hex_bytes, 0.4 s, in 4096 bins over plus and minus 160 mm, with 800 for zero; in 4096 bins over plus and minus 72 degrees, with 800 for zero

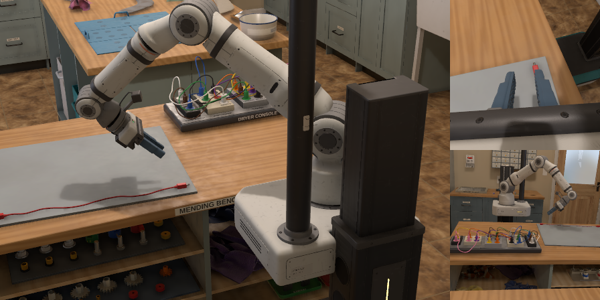R -196 820 1691, 72 68 12, 16 0 -99, 26. Base. Camera 937, -1 44 90, 100 2 0

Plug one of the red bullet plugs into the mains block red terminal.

6339369268718D17A4C1A800800800
